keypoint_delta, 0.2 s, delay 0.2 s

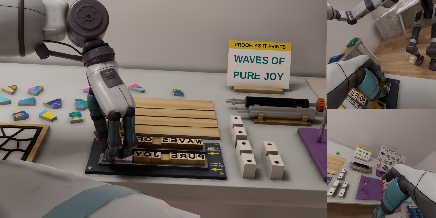R 385 189 651, 0 100 0, 37 0 93, 119, tips 21 -14 152, 30 130 154, 6 130 155. L -82 460 740, 1 100 0, -63 0 78, 15, tips 21 -37 153, 34 -72 154, 9 -73 154. Camera 502, 2 45 90, 100 -5 0

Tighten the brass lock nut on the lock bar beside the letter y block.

R500500500500500501500500501t500500500 L501501500512500492485501508t502472490i498513495m499513494
